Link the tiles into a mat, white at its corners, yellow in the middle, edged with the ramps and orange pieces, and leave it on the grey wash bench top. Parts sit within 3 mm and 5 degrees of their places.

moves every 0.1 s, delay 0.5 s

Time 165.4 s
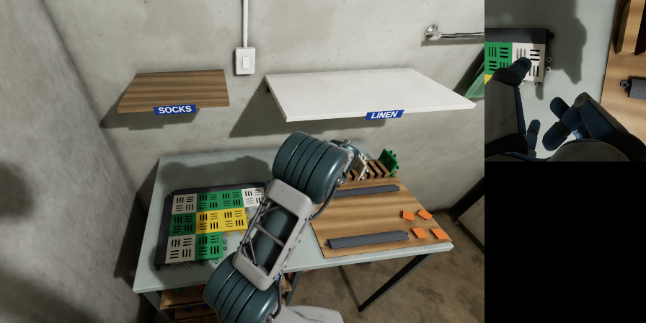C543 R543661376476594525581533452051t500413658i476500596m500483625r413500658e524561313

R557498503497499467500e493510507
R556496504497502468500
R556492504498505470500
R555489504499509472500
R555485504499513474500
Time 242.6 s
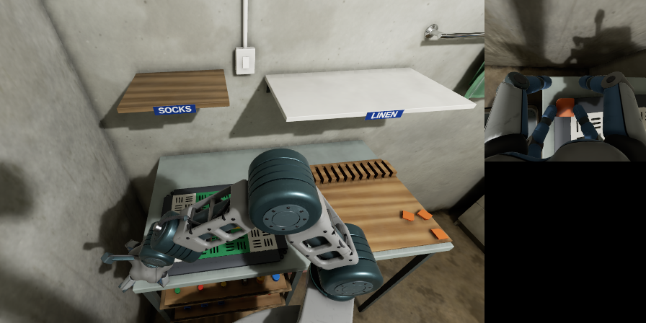C543 R428665319457588519556510583060t500455657i545500657m500534658r464500658e511561302

R504503500
R503501500
Rm500495499
hold
hold
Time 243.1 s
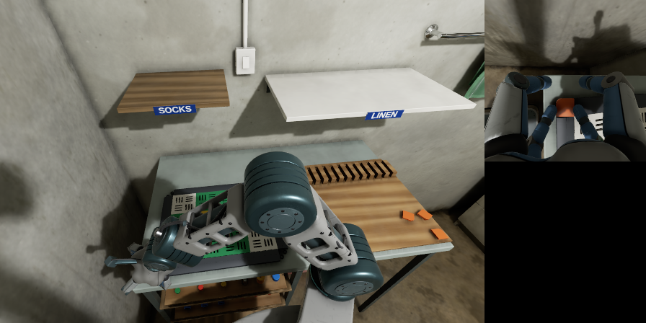C543 R429669318457588519556510582060t500455657i545500657m500534658r465500658e510563302

Rm500504500r496500500
Rm500503499
Rm500503499r497500499
Rm500503499r497500499
hold
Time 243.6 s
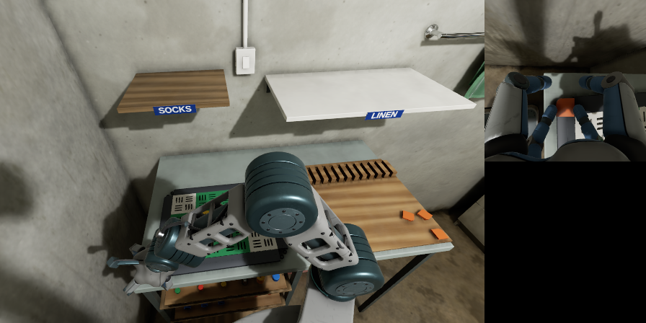C543 R430669318457588519556510582061t500455657i545500657m500535659r465500658e510563302

Rm500502500r498500500
hold
Rm500501500
hold
hold
R501495500
